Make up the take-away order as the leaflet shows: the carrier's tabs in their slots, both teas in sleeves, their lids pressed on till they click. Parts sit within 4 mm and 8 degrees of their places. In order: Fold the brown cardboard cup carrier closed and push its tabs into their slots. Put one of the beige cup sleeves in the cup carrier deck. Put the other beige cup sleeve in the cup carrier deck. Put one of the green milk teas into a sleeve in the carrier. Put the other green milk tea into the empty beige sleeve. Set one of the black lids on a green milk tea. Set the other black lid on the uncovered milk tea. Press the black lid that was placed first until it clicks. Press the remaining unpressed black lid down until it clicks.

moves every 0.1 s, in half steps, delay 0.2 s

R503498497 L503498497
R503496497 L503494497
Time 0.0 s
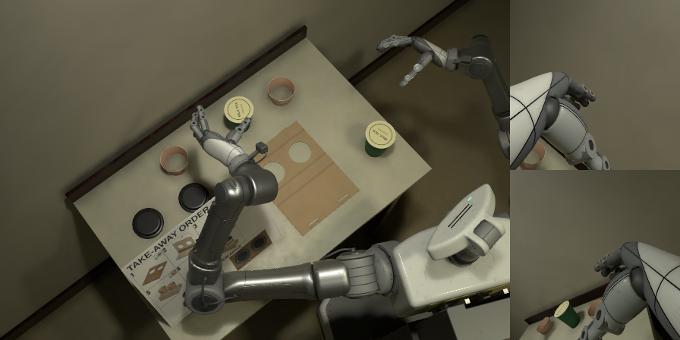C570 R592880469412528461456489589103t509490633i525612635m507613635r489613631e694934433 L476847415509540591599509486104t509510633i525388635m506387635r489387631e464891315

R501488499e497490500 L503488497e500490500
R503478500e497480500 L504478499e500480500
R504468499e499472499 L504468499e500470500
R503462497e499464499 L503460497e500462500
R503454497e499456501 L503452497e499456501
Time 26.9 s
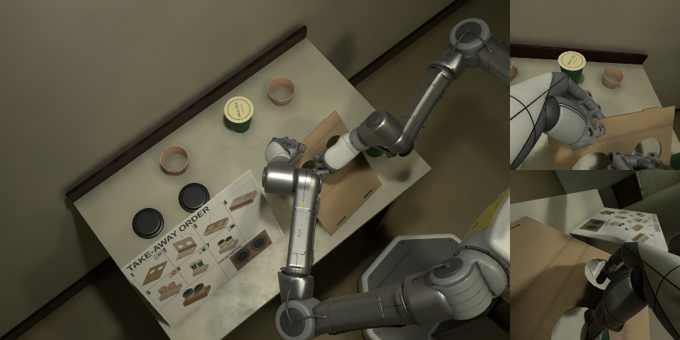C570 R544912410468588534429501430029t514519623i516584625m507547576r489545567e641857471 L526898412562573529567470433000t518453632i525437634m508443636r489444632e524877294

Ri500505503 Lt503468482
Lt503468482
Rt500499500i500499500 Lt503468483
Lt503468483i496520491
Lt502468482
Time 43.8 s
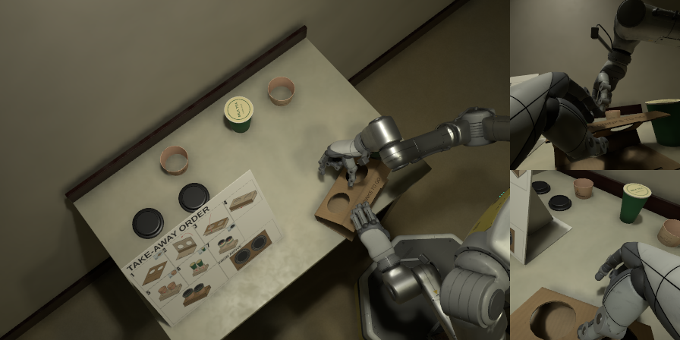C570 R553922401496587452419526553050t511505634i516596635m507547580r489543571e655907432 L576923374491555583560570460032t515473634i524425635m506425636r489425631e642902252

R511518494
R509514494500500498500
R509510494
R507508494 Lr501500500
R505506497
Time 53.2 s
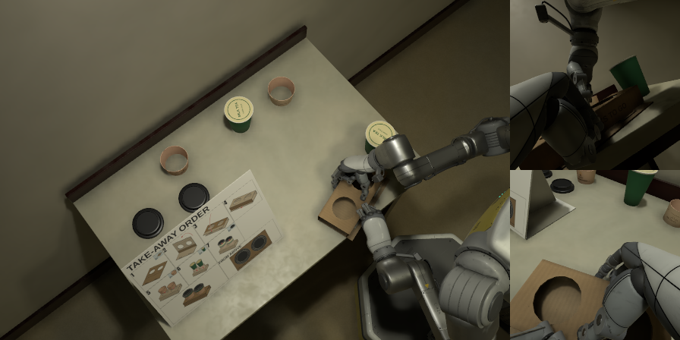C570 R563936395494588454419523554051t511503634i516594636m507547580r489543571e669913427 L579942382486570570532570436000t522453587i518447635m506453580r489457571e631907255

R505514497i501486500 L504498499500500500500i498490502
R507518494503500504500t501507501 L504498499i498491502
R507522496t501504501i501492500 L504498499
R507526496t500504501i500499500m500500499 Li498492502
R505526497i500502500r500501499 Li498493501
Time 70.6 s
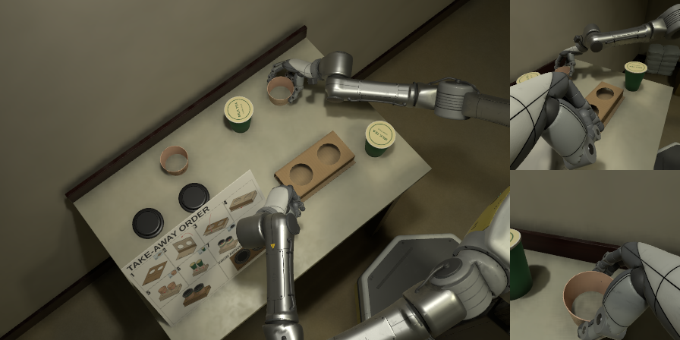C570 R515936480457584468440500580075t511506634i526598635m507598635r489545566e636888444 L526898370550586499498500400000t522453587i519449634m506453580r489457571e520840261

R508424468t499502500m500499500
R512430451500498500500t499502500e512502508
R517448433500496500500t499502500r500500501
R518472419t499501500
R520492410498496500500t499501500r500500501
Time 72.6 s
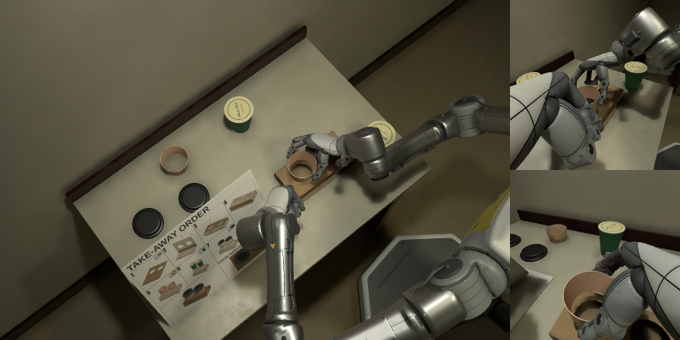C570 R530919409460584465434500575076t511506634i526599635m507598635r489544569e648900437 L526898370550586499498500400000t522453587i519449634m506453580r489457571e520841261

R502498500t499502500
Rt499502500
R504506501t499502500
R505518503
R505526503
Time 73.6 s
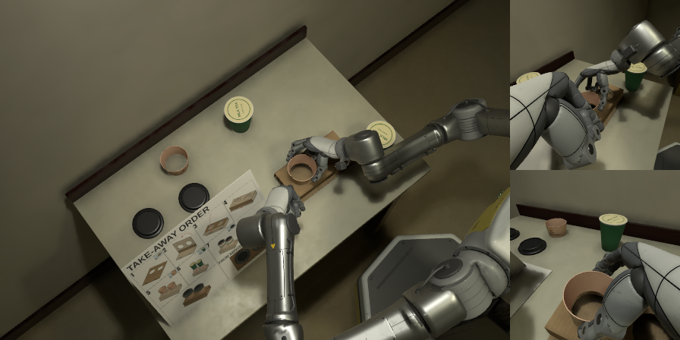C570 R530926409460584464433500574076t511506634i526599635m507598635r489544569e650902436 L526898370550586499498500400000t522453587i519449634m506453580r489457571e520841261

hold
hold
R502500500t500501500m500499500
Rt500501500m500499500
Rt500499500i500501500m500501500
hold
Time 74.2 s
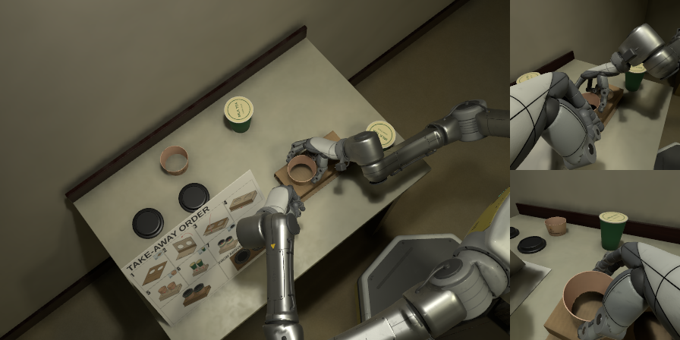C570 R530927409460584464433500574076t511506634i526599635m507598635r489544569e650903435 L526898370550586499498500400000t522453587i519449634m506453580r489457571e520841261

Rt500499500i500502500m500502500
Rt500498500i500502500m500502500 L504496497
Rt499495500i500505500m500505500 L499484486
R504492501t499491500i500507500m500508500r500500501 L495470475
R504472499t498489500i500507500m500510500r500500502 L494462469
R502450502t499491499i500506500m500508500e485482517 L495462466
R507442515500492500500i500504500 L493462465
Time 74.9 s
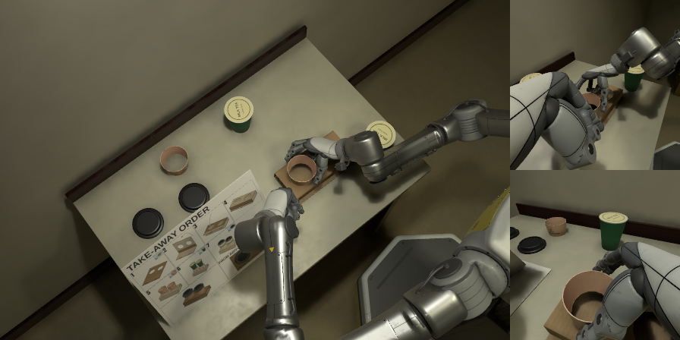C570 R530925409460584464433500574097t509495634i526608635m507608635r489544570e650902436 L524893365550587499498500400000t522453587i519449634m506453580r489457571e521836257

R515446532502482498500 L493462467
R521460551502474498500t500499500 L494464471
R525472562502468498500 L497470476
R527480564502466498500 L499482486
R527482560502468500500e528436576
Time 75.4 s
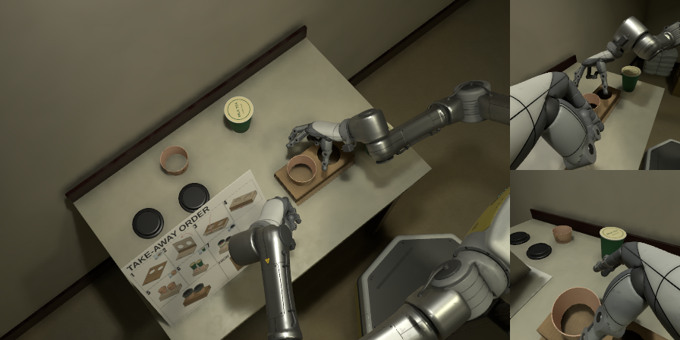C570 R533914417467585460423500563103t509490633i526610636m507612635r489544571e651895447 L522884357550587499498500400000t522453587i519449634m506453580r489457571e524827252

R520484549502474500500e520444559
R515488534502482500500 L502498500
R509494516502490500500
R505496505
hold
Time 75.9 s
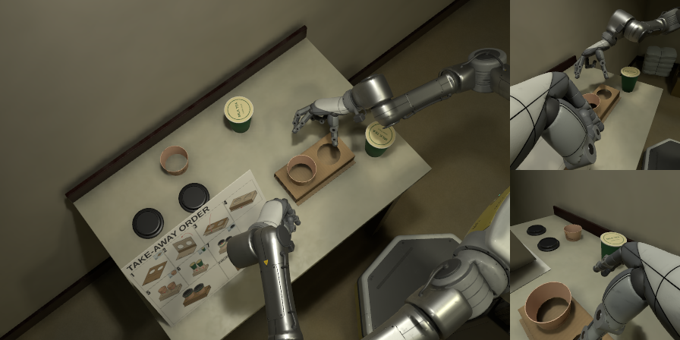C570 R539910429478587455410500543103t509490633i526610636m507612635r489544571e658881464 L522883356550586499498500400000t522453587i519449634m506453580r489457571e525825251

hold
hold
R502490502e496490501 L504490501e497490505
R502476500e496476501 L504476499e497476505
R504462499e496462501 L504462499e498468502
R504452499e496456501 L504452499e498462502
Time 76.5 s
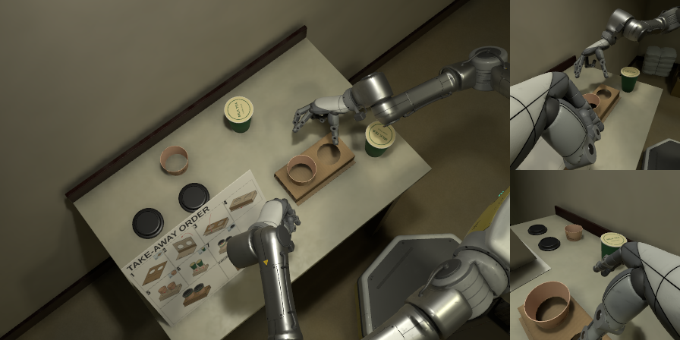C570 R539910429479587455410500543103t509490633i526610636m507612635r489544571e658880465 L522882356550586499498500400000t522453587i519449634m506453580r489457571e524824251

R504446499e494454501 L504444499e498458502
R504452499e496456501 L502450500e497462505
R502456500e496458501 L502456500e497466505
R502462500e496462499 L504464501e497470505
R502462500e498462498 L504462499e497468505
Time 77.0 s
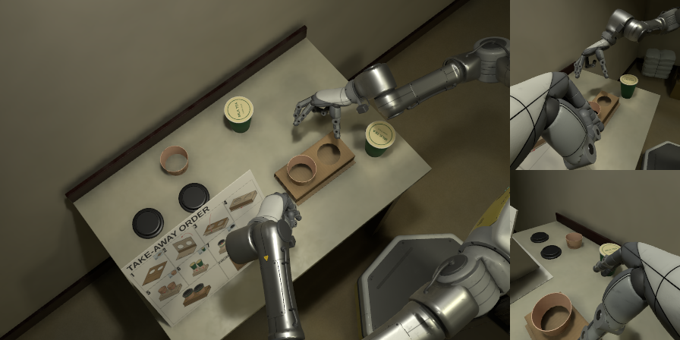C570 R539897429478587455410500543103t509490633i526610636m507612635r489544571e658868465 L522870356550587499498500400000t522453587i519449634m506453580r489457571e525812251

R504460499e498460498 L504460499e496466503
R504458501e498458498 L504458499e497466505
R504462501e498460498 L504462499e497466505
R504470499e497464496 L504470499e497472505
Re497480496 L502484502e497488505
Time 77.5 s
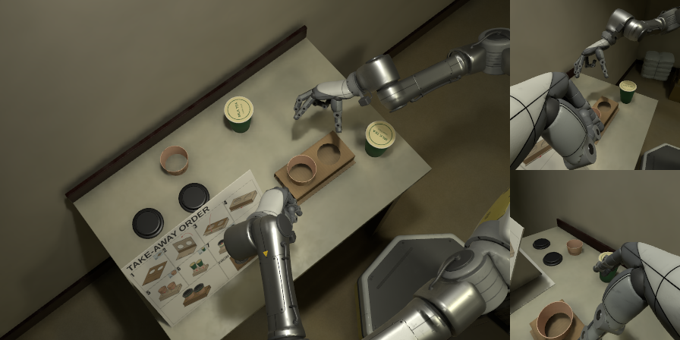C570 R539887429479587455410500543103t509490633i526610636m507612635r489544571e658857465 L522859356550586499498500400000t522453587i519449634m506453580r489457571e525801251

R502496500
hold
hold
R504496501
L506496499
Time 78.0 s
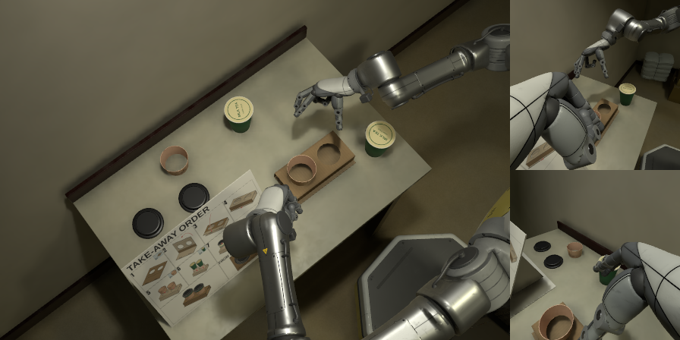C570 R538883429479587455410500543103t509490633i526610636m507612635r489544571e658853465 L521856356550586499498500400000t522453587i519449634m506453580r489457571e524797251

B501503499
B503509497
B506516495
B509524493
B511531491
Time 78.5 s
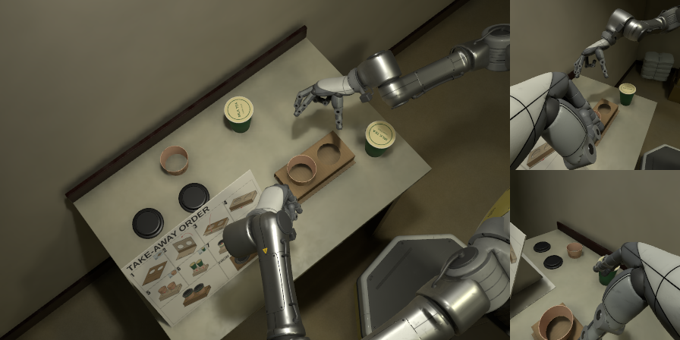C570 R538883429478587455410499543103t509490633i526610636m507612635r489544571e656853463 L520855356550587499497500400000t522453587i519449634m506453580r489457571e520797250

B513537488
B516543486
B518548485
B519552484
B520556483
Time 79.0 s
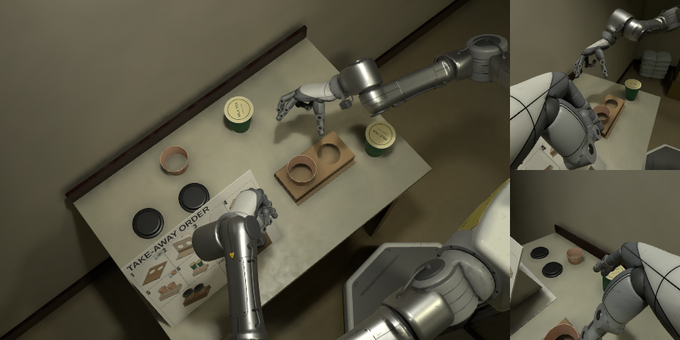C570 R524883425476587456411500546103t509490633i526610636m507612635r489544571e645853455 L504855353550587497493500400000t522453587i519449634m506453580r489457571e502797248

B522559482
B523561481
B523562481
B523562480
B523561481
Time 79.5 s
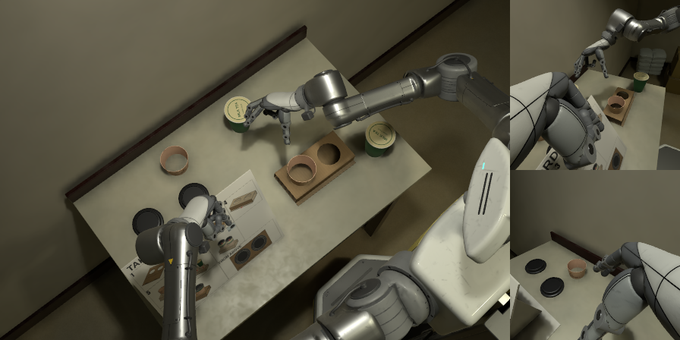C570 R498883419473587458415500553103t509490633i526610636m507612635r489544571e619853439 L472855348550586493486500401000t522453587i519449634m506453580r489457571e459797243

B522559481
B521557482
B520554483
B518550485
B517545486
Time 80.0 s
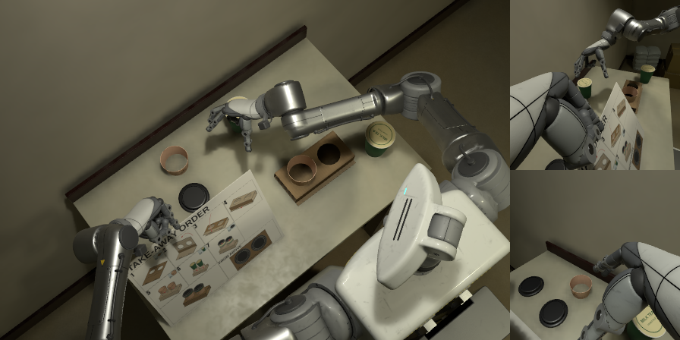C570 R475883416471587460419500558103t509490633i526610636m507612635r489544571e600853429 L445855347549586490479500402000t522453587i519449634m506453580r489457571e429797243

B515539488
B512532490
B509526492
B507519494
B504512496
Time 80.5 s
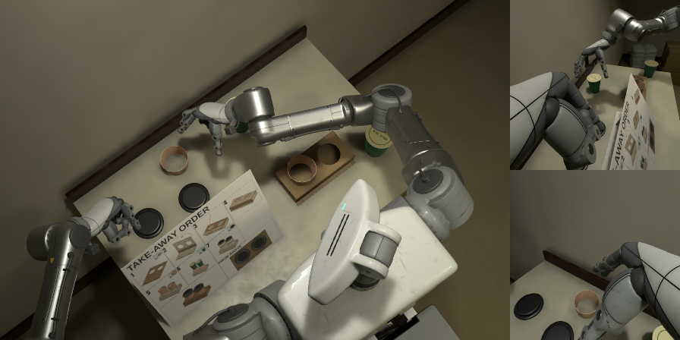C570 R457883414469587461422500562103t509490633i526610636m507612635r489544571e582853421 L423856347549586487475500403000t522453587i519449634m506453580r489457571e402797244

hold
hold
hold
hold
hold
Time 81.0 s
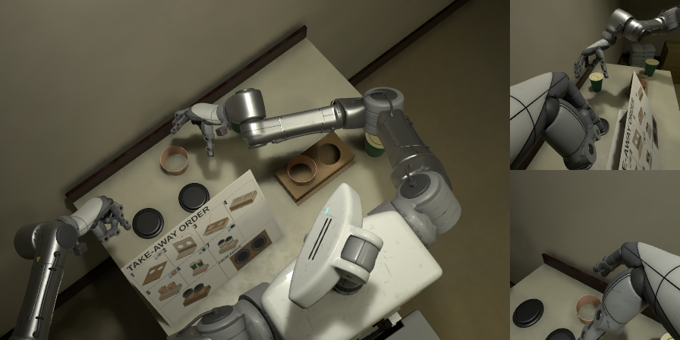C570 R453883414468587462423500563103t509490633i526610636m507612635r489544571e578853419 L419855347548586487473500404000t522453587i519449634m506453580r489457571e395797244

hold
R488518503
R478540509500498500500
R466558512498496501500
R457570516499496503500
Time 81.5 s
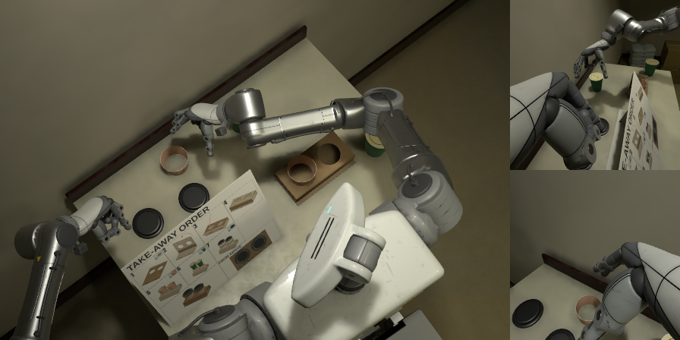C570 R452885414468587462423500563103t509490633i526610636m507612635r489544571e577853419 L418855347549586487473500404000t522453587i519449634m506453580r489457571e396797244

R451578517499496503500
R451580517
R454580515501498502500
R460580513501498502500
R474576510
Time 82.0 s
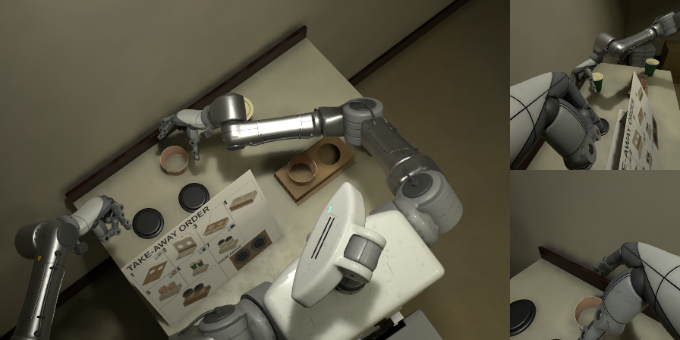C570 R439904419470586459420501560103t509490633i526610636m507612635r489544571e564857413 L418855347548586487473500404000t522453587i519449634m506453580r489457571e396797244

R486570507501500502500e456502477
R495558504
R501542502
R504524498
hold
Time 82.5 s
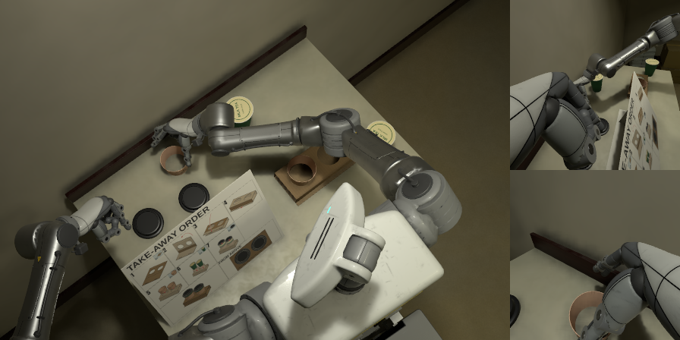C570 R432925421470585458419500559103t509490633i526610636m507612635r489544571e551858407 L418855347548586487473500404000t522453587i519449634m506453580r489457571e396797244

hold
hold
R506512499t500503501i500499500m500496500
R507526501t501506501i500495500m500493500
R506528499t501509500i500493499m500490500
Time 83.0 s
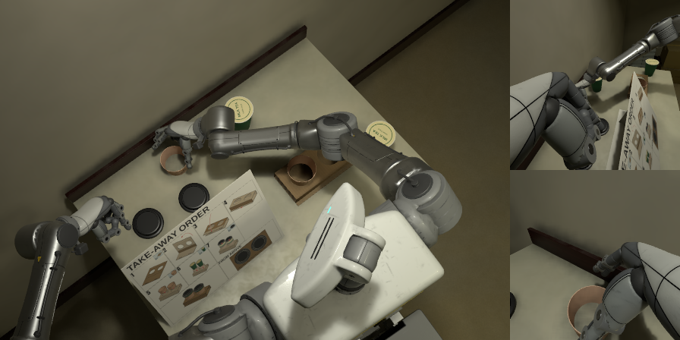C570 R432928421469586458419500559103t509490633i526610636m507612635r489544571e550859405 L418855347548586487473500404000t522453587i519449634m506453580r489457571e396797244

R504524498t502510500i500496498m500490500
R505524497t501508500i500497498m500495500
R504520498t500503500i500500499m500496500
R504512498t500499500i500496500
Rt500503500i500498500
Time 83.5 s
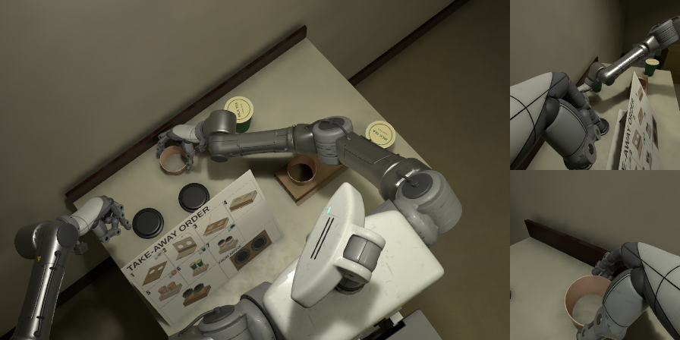C570 R433936422469585458419500559082t511502634i525601635m507600635r489544571e547860403 L418855347548586487473500404000t522453587i519449634m506453580r489457571e396797244

Rt500507500i500497500m500498500r500500497
Rt500507500
Rt500507500i500495501m500496500r500500497
Rt500506500m500495500r500500497
Rt500506500i500495500r500500497
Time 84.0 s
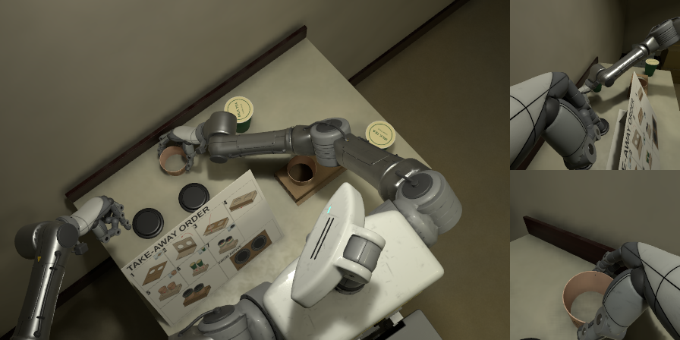C570 R433938422469586458419500559078t511504634i525599635m507598635r489544568e546860402 L418855347548586487473500404000t522453587i519449634m506453580r489457571e396797244

Rt500507500r500501497
Rt500507500
Rt500505501i500498501m500498500
Rt499503501m500499500
Rt499502500i500499500r500500501
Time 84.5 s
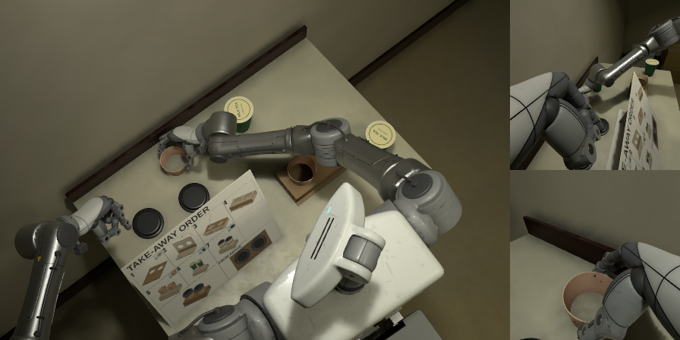C570 R433938422469586458419500559075t511505634i526597635m507596635r489545564e546860402 L418855347548586487473500404000t522453587i519449634m506453580r489457571e396797244

Rt500504500i500498500r500500502
Rt500506500i500497500m500498500r500500501
Rt500507500m500497500r500500499
R505496497t500506500
Rt499505500
Rt499504500i499498500m499498500
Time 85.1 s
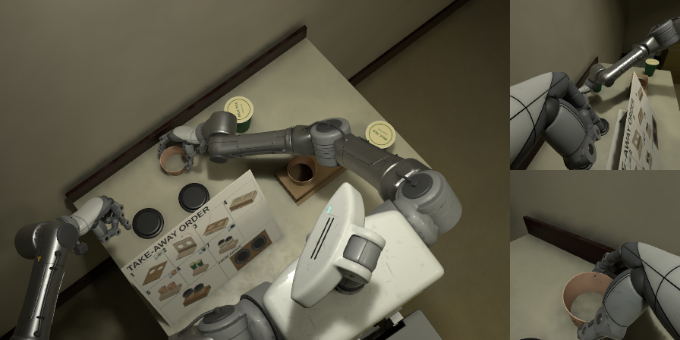C570 R433938422469586458419500559075t511506634i526597636m507596635r489545564e546860402 L418855347548586487473500404000t522453587i519449634m506453580r489457571e396797244

R503496496t499503500m499499500
Rt499502500i500499500r500500501
R505484496t499501500r500500502
R505464497t499501500m501500500r500499503
R513440498t499501500
R521422499500502500500t499502500r500500502
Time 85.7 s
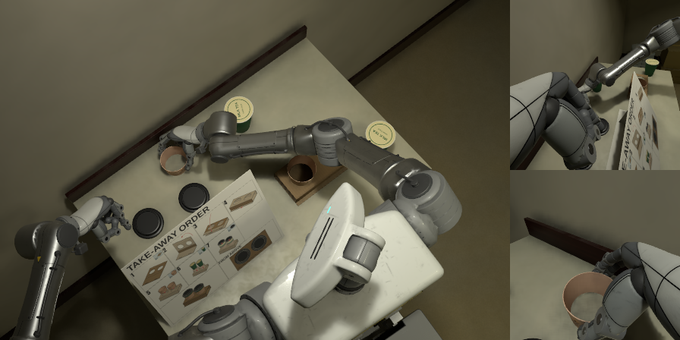C570 R433936421469586458419500559075t511505634i526597636m507596636r489545565e548861402 L418855347549586487473500404000t522453587i519449634m506453580r489457571e396797244

R526412499t499502500
R526406499t499503500m500499500e541476540
R533410500497502499500t499504500e543474539
R547418500t499504500r500500499e554480534
R566434499498504501500t499503500e567488528
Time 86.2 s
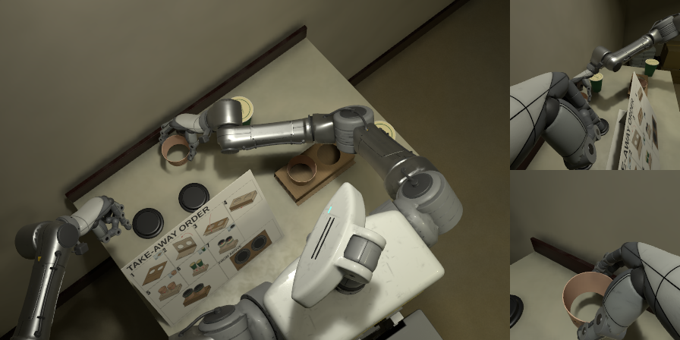C570 R438913422469586459420499560076t511505634i526597636m507597636r489544568e560859410 L419855347549586487473500404000t522453587i519449634m506453580r489457571e396797244

R582454500498504501500t499502500
R594476501498504501500t499502500
R598490501497506499500t499502500i500499500r500500501
R598498501499506498500t499502500
R598502501500506500500t499502500
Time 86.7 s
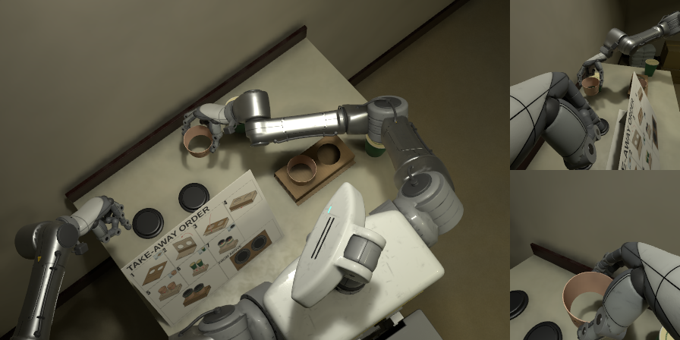C570 R458900422466586461424499565076t511505634i526597635m507597636r489544567e581858416 L419855347549586487473500404000t522453587i519449634m506453580r489457571e396797244

R598502501498504501500t499502500r500500501
R598500501497504499500t500501500
R599500503497506499500
R599502503497506499500e589478486
R598502501500506500500t500502500e588474484
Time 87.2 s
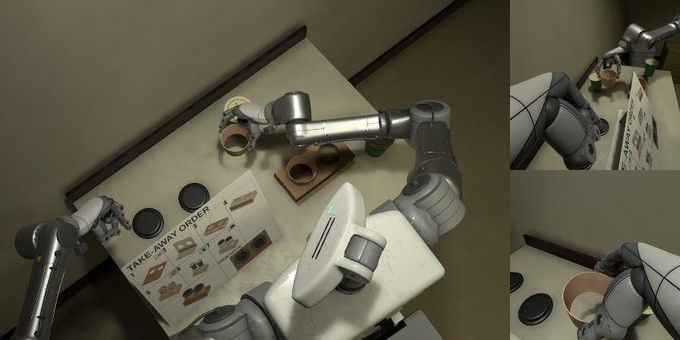C570 R484900423464586463428500569076t511504634i526597635m507597636r489544569e607858412 L418855347549586487473500404000t522453587i519449634m506453580r489457571e396797244

R598500501500506500500
R597500502500506500500t500502500r500499501
R597500502499506498500t500502500
R597500502497506499500t500502500m499500500
R597500502498506501500t500502500
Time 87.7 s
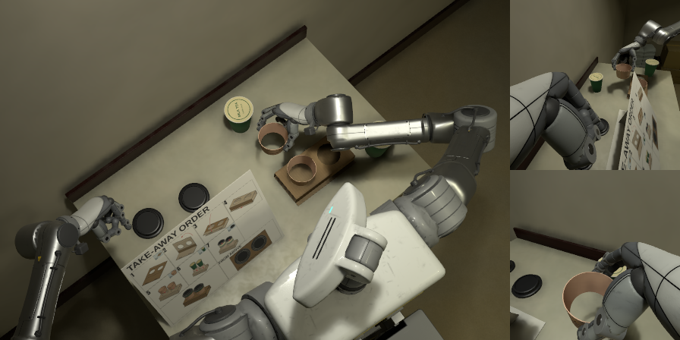C570 R511900424462586466432499574076t511504634i526597635m507597636r489544569e632852406 L419855347549586487473500404000t522453587i519449634m506453580r489457571e396797244

R597504502500506500500
R594512501500506500500
R587524500500506500500
R574538502500504500500
R558550501500504500500
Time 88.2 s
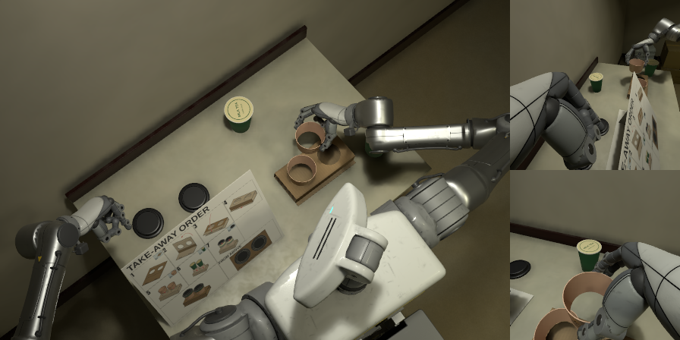C570 R537902424460586467437500578077t511504634i526597635m507597636r489543570e654839395 L419855347549586487473500404000t522453587i519449634m506453580r489457571e395797244

R547560502
R535558499499502498500
R524546499
R515528499500502500500
R505512497
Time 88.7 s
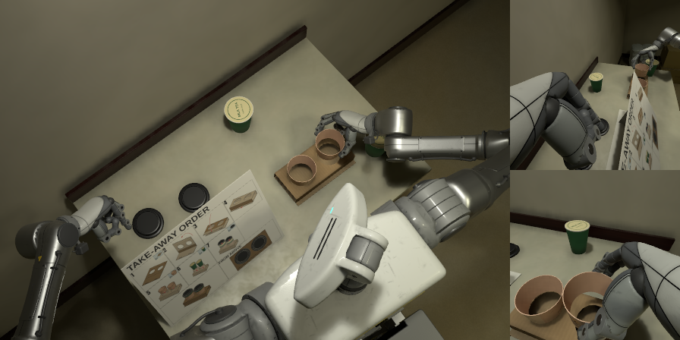C570 R551918425459586468439500579077t511504634i526597635m507597636r489543570e660840387 L419855347548586487473500404000t522453587i519449634m506453580r489457571e395797245

hold
hold
hold
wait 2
R500498500
hold
